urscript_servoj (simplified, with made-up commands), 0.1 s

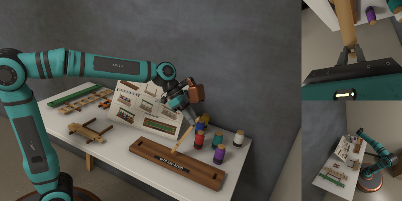R joints 41 -15 112 -39 54 62, 401 -450 243, 3 -71 -70, 100 4 1, 23. Camera -428 -718 735, 78 45 -44, 54 -84 10
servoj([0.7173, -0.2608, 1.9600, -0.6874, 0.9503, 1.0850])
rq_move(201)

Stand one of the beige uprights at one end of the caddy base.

servoj([0.7838, -0.2114, 1.9704, -0.9638, 0.7676, 1.2501])
rq_move(254)
